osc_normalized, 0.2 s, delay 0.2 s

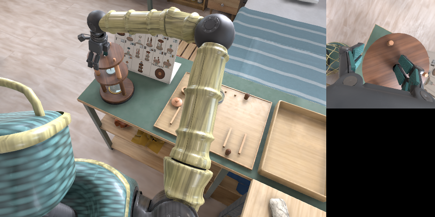R 770 140 311, 8 28 -96, 96 -27 0, 90. Camera 1 -215 1065, 54 3 -84, 3 -100 -2

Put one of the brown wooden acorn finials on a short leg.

[0.002, -0.002, 0.046, 0.000, 0.000, 0.000, -0.60]
